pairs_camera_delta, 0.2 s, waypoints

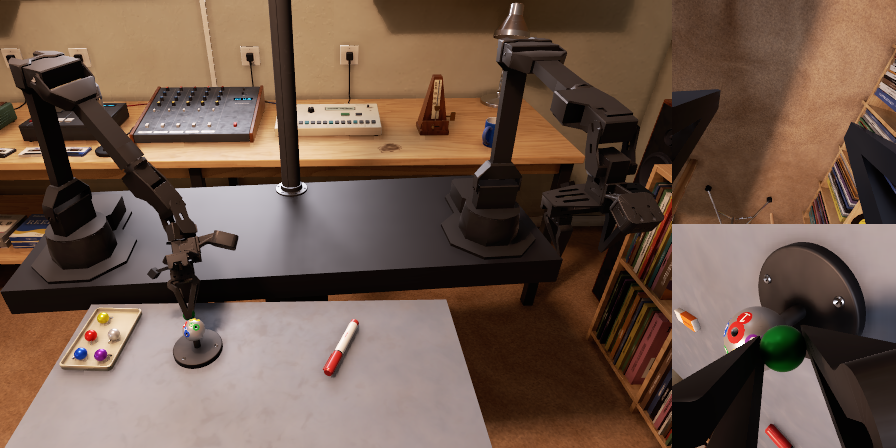R -273 164 883, 22 96 -15, -21 20 96, 21. L 395 39 760, 7 84 54, 99 -10 3, 66. Camera 682, -1 -84 -54

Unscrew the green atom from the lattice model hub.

R: position x=+0 y=+0 z=+1 rotation rx=-5.4 ry=-24.0 rz=+3.8 grip=-4 | L: position x=+0 y=+0 z=+0 rotation rx=+0.1 ry=+0.0 rz=+0.0
